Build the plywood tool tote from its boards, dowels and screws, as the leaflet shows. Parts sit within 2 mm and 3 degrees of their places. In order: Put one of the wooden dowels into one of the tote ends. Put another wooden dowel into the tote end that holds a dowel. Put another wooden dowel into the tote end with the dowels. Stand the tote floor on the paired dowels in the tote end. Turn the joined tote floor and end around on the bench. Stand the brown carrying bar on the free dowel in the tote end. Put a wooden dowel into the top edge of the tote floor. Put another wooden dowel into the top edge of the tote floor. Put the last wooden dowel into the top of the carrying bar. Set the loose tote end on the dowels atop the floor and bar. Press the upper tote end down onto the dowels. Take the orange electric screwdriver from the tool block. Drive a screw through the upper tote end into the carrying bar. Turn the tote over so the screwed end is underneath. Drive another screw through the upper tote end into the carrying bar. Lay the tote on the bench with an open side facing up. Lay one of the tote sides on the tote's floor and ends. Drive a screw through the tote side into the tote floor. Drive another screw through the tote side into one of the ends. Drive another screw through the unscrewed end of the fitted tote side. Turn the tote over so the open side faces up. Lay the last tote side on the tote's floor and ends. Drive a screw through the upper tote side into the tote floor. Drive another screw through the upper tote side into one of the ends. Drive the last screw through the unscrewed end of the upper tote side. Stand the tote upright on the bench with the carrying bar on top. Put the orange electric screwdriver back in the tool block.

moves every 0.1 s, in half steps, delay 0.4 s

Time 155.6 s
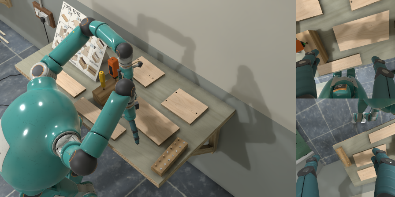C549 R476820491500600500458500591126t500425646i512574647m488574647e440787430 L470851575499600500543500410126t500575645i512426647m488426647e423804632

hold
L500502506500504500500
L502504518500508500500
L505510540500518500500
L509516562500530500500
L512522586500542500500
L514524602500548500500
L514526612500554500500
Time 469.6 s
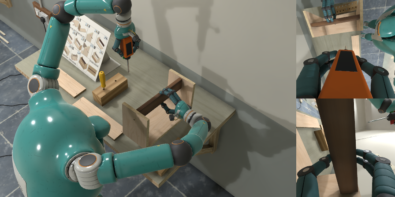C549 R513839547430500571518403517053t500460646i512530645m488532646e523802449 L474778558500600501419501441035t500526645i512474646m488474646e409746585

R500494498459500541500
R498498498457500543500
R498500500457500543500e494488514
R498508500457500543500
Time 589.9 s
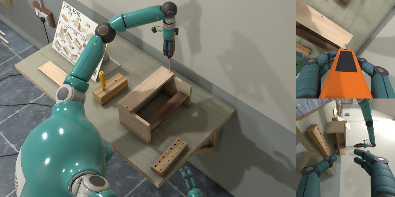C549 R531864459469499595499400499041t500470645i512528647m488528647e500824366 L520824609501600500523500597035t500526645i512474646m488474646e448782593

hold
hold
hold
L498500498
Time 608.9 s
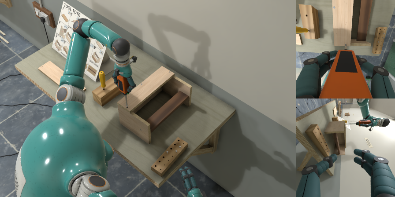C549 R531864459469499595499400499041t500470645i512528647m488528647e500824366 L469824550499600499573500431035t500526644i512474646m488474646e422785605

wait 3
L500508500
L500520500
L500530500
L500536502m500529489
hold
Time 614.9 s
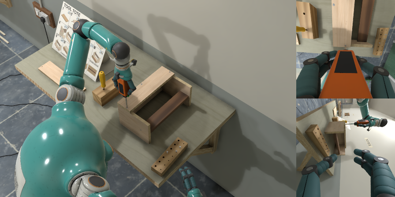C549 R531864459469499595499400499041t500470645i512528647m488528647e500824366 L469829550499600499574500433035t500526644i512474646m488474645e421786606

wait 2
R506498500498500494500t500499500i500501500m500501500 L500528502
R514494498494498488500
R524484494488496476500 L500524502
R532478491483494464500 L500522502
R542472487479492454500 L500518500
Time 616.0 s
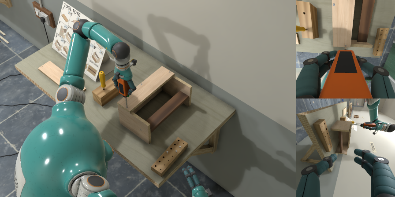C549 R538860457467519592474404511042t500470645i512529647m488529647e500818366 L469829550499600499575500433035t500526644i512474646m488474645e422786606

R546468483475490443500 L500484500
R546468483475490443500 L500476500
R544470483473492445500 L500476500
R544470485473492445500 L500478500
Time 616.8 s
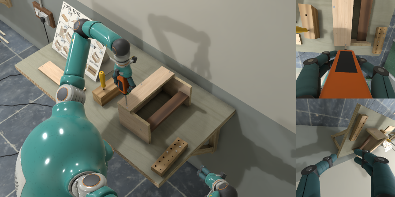C549 R558846449495572569412465531043t500470645i512529647m488529647e498806368 L469824550499600499573500431035t500526644i512474646m488474646e422785606

R542472483475490447500 L500488500
R538476485477492450500 L500490500
R534482489481494458500 L500492500
R524486492485496470500 L500494500
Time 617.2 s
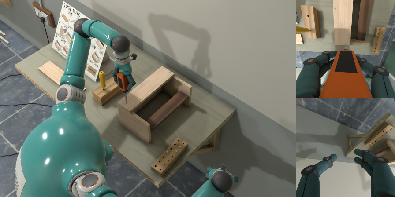C549 R568840445523581554404509527043t500470645i512529647m488529647e497802368 L469820550499600499573500431035t500526644i512474646m488474646e423784605

R514492494492498482500 L500496500
R506498498496498492500
hold
R500502500500500500500
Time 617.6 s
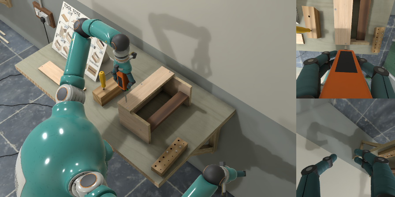C549 R576835442545578544411541518043t500470645i512529647m488529647e495800367 L469818550499600499573500431035t500526644i512474646m488474646e423783605

hold
hold
hold
R500502500
R500504500
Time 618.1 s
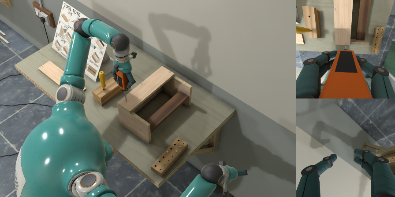C549 R576835441547577543412545516043t500470645i512529647m488529647e495800366 L469818550499600499573500431035t500526644i512474646m488474646e423783605

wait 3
B500502504
B499507516
B496514532
L498498504 B494520548
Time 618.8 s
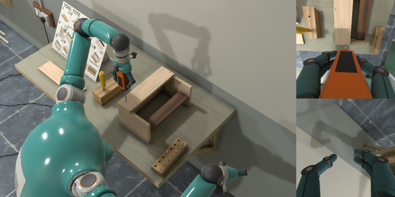C549 R576835441547577543412545516043t500470645i512529647m488529647e495800366 L469818550499600499573500431035t500526644i512474646m488474646e423783605

B492525559
B492529567
B492530568
B492529567
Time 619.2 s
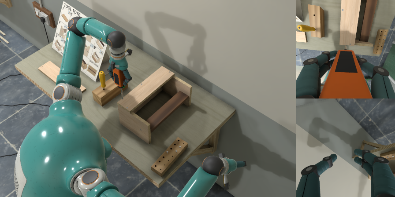C549 R576836460543577547411545509043t500470645i512529647m488529647e501800379 L460818559498600499578500438035t500526644i512474646m488474646e409783610

B492526561
B493521549
B496514534
B498507517
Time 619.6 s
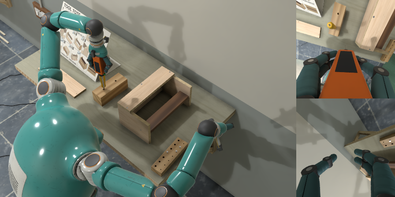C549 R568835505533577554411545491043t500470645i512529647m488529647e511800410 L434818579499600498589500455035t500526644i512474646m488474646e374783618

B500504510
B501507516
B502514532
B503522549
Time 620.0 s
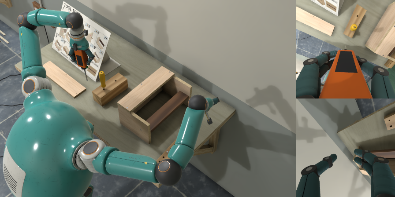C549 R559835528527577558413545481043t500470645i512529647m488529647e513800427 L417818587500600498594500465035t500526644i512474646m488474646e355783619

B503528561
B503531567
B503532569
B503530566
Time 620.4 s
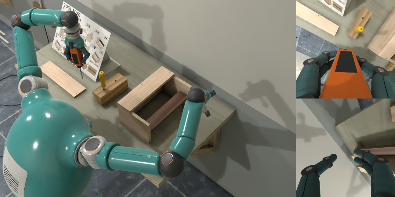C549 R553835547522577560415545473043t500470645i512529647m488529647e516800443 L407818593499600499596500473035t500526644i512474646m488474646e341783620

B503527559
B503521547
B502515533
B501507516
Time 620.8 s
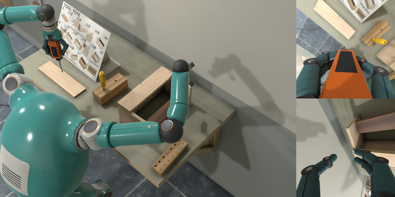C549 R531835590509577563422545457043t500470645i512529647m488529647e516800480 L378818605500600498600500493035t500526644i512474646m488474646e309783618

hold
hold
hold
hold
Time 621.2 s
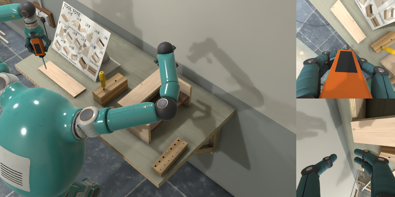C549 R516835610503577563427545449043t500470645i512529647m488529647e512800499 L362818609500600498600500504035t500526644i512474646m488474646e292783614

hold
hold
hold
hold
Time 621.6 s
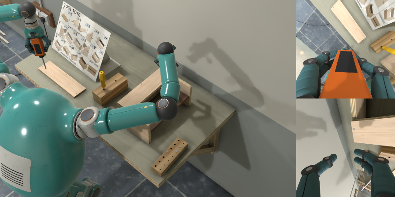C549 R517835609503577564427545449043t500470645i512529647m488529647e513800498 L364818609500600498600500504035t500526644i512474646m488474646e293783614

hold
R510500492500498500500
R524500480502496502500
R545500461504494504500
R565500447506492506500
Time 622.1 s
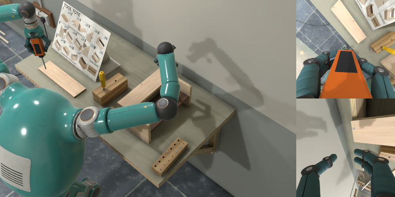C549 R517835609503577564427545449043t500470645i512529647m488529647e513800498 L363818609500600498600500504035t500526644i512474646m488474646e293783614

R583500432506488508500
R592500424508486510500
R598500418508484510500
R594502418508482508500
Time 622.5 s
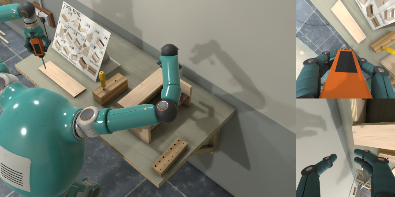C549 R523835603499576565428544447043t500470645i512529647m488529647e512802491 L363818609500600498600500504035t500526644i512474646m488474646e293783614

R578510422512478508500
R556522427514472510500
R527536429520464512500
R501548434526456511500
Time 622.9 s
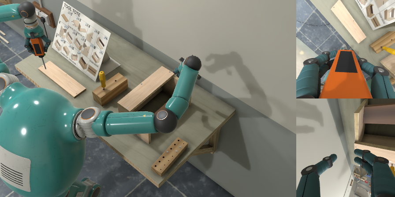C549 R543835586487571569430543442043t500470645i512529647m488529647e511804483 L363818609500600498600500504035t500526644i512474646m488474646e293783614

R483556438530450509500
R473560443534450507500
R469564447538456503500e510530520
R471566451544464495500
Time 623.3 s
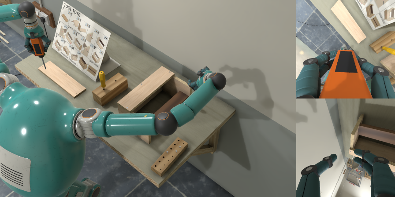C549 R551841570466560572441546433043t500470645i512529647m488529647e512807484 L363818609500600498600500504035t500526644i512474646m488474646e293783614

R473568457552472487500
R475572461556480483500
R475572465558484481500
R475574465558486481500
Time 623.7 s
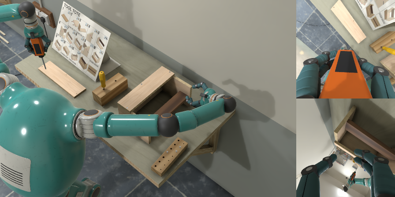C549 R545853558440541569463562431043t500470645i512529647m488529647e515814487 L363818609500600498600500504035t500526644i512474646m488474646e293783614

R475574467558486481500
R475568469556488481500
R472556481548490483500
R468542495536492487500
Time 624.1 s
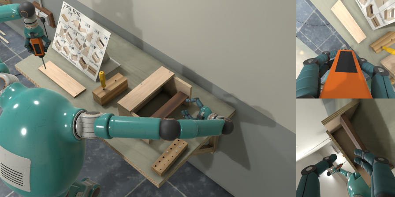C549 R539868549433521572482589458043t500470645i512529647m488529647e516823487 L363818609500600498600500504035t500526644i512474646m488474646e293783614

R468526509522494492500
R468512517510496496500
R476504516
R486500512500500500500
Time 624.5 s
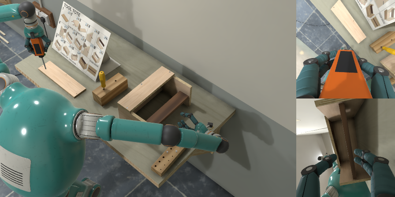C549 R533881544429503570497600493043t500470645i512529647m488529647e516836489 L363818609500600498600500504035t500526644i512474646m488474646e293783614

hold
hold
hold
R500500500
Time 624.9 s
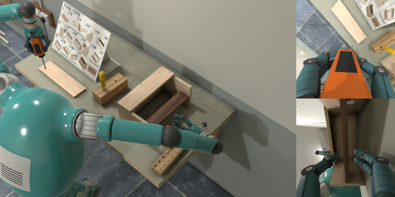C549 R527884547427500568500600500043t500470645i512529647m488529647e516835489 L363818609500600498600500504035t500526644i512474646m488474646e293783614

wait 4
R500498498
hold
hold
hold
R498500504
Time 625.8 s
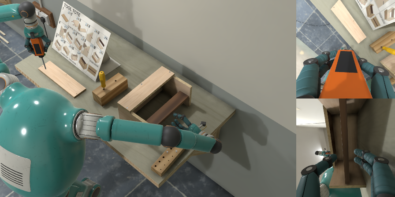C549 R527883548427500569500600500043t500470645i512529647m488529647e516835489 L363818609500600498600500504035t500526644i512474646m488474646e293783614

R496500508
R492500514502498500500e502498514
R486500520
R481500526500498500500
R475500529
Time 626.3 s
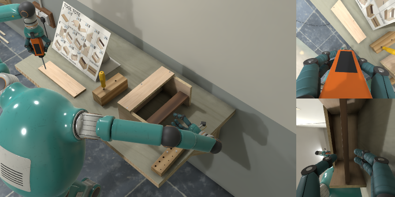C549 R527883548427500568500600500043t500470645i512529647m488529647e516835489 L363818609500600498600500504035t500526644i512474646m488474646e293783614

R469498531
R467498531
R471500527
R476500522
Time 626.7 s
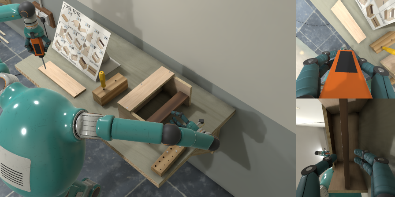C549 R524883553426500568500600500043t500470645i512529647m488529647e517833491 L363818609500600498600500504035t500526644i512474646m488474646e293783614

R482500516
R490500508
R496500502
hold
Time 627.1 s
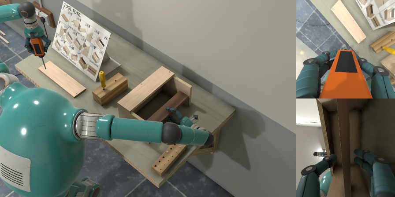C549 R517883559426500568500600500043t500470645i512529647m488529647e517831490 L363818609500600498600500504035t500526644i512474646m488474646e293783614

R500500500
hold
Rt500504500i500495500m500495500
Rt500505500m500494500
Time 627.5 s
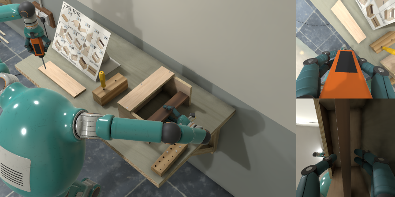C549 R515883561426500568500600500043t500470645i512529647m488529647e517831490 L363818609500600498600500504035t500526644i512474646m488474646e293783614

Rt500505500i500495500m500494500
Rt500505500i500495500m500494500
Rt500505500i500495500m500494500
Rt500505500i500495500m500494500
Rt500505500i500495500m500494500
Rt500505500i500495500m500494500
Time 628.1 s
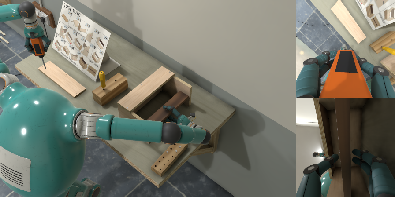C549 R515883561426500568500600500031t500475645i512523647m488523647e517831490 L363818609500600498600500504035t500526644i512474646m488474646e293783614

Rt500505500i500495500m500499499
Rt500505500i500494500
Rt500505500i500500499m500500499
Rt500506498i500494498m500493498
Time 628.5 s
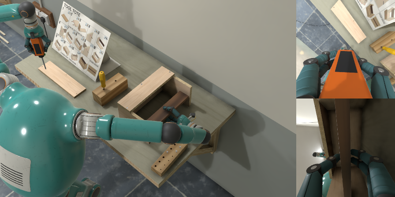C549 R515883561426500568500600500019t500481645i512518647m488517647e517831490 L363818609500600498600500504035t500526644i512474646m488474646e293783614

Rt500519490i500482492m500482493
Rt500530482i500472487m500472488
Rt500532479i500470485m500471486
Rt500532479m500471486
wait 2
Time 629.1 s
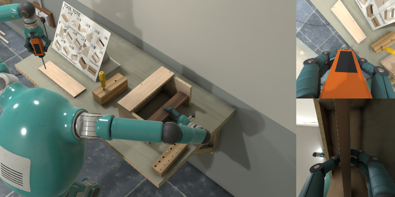C549 R515883561426500568500600500011t500487645i512515646m488515646e517831490 L363818609500600498600500504035t500526644i512474646m488474646e293783614

R508498494
R516500486
R533500471
R545500459
R553494453498500498500
R549486455494500492500
R529468473488500484500
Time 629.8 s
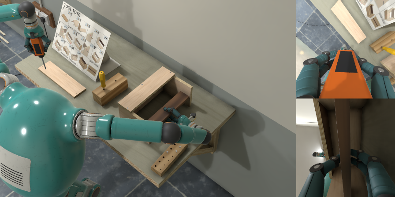C549 R517883559426500567500600500011t500487645i512515646m488515646e517832490 L363818609500600498600500504035t500526644i512474646m488474646e293783614

R506446494480500476500
R480430518471498467500t500530481i500469485m500469485
R463422531465498461500
R451426539463498459500
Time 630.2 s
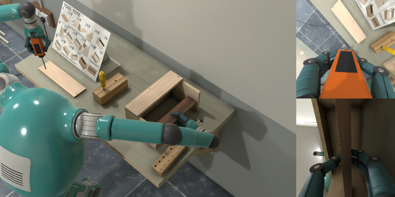C549 R526882550426506567504600496011t500488644i512516647m488516647e516829488 L364818609500600498600500504035t500526644i512474646m488474646e293783614

R447434543463500457500
R443444547465500457500
R437452551465498457500
R435462553463498459500
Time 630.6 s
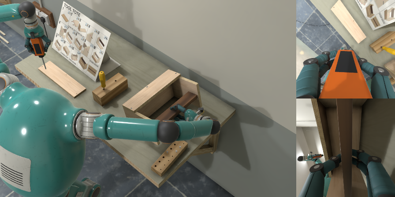C549 R522869555432539562529592473011t500488644i512516647m488516647e511809476 L363818609500600498600500504035t500526644i512474646m488474646e293783614

R433472555463500459500
R431482557465500459500
R431490559465500459500e532524605
R433498559463500459500t500532480m500472486e527520631
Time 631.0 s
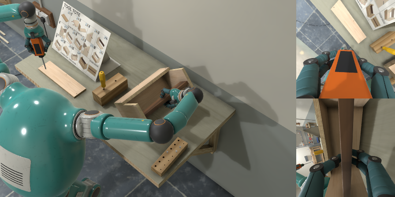C549 R510860565450573545554568451011t500487644i512516647m488515647e508803474 L363818609500600498600500504035t500526644i512474646m488474646e293783614

R435500557465500459500e513514650
R445488549473500467500e499506632
R459468537481502474500t500535478i500473486m500473486e488496602
R480458520490512486500e487488558
